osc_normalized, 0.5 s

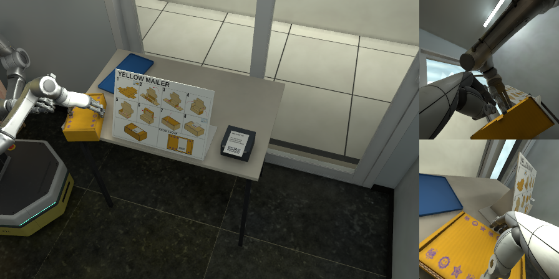R 606 -22 866, -5 14 -99, 99 15 -3, 104, tips 8 -14 130, 25 118 132, 6 118 133, -11 118 128. L 462 -41 892, 90 7 -42, -42 -3 -91, 0, tips 18 -46 135, 25 -57 135, 7 -55 135, -11 -55 131. Base. Camera 1226 -1086 2090, -5 61 -79, 100 7 -1

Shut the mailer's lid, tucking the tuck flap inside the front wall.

[0.001, -0.005, 0.074, 0.000, 0.000, 0.000, -1.00, -0.007, -0.082, -0.037, 0.000, 0.052, -0.039, -0.002, 0.054, -0.042, 0.000, 0.060, -0.033, 0.000, 0.000, 0.000, 0.000, 0.000, 0.000, 1.00, 0.000, 0.000, 0.000, 0.000, 0.000, 0.000, 0.000, 0.000, 0.000, 0.000, 0.000, 0.000, 0.000, 0.000, 0.000]
